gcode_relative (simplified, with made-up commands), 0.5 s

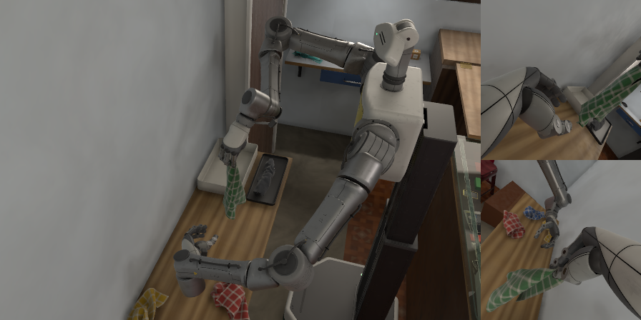R 525 145 368, 22 -5 -97, 21 98 0, 0, tips 18 46 135, 28 52 135, 7 53 137, -12 51 131. L 549 330 185, -35 -88 -31, -93 37 0, 36, tips 14 -25 134, 25 -77 135, 7 -77 135, -12 -77 131. Base. Camera 178 1222 1371, 21 -72 -66, -96 -29 1

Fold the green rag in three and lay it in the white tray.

T1 G91 G1 X5.7 Y-1.7 Z0.7 A-3.9 B-17.5 C-4.1 S0.0
T2 G91 G1 X0.0 Y0.0 Z0.0 A0.0 B0.0 C0.0 S35.7
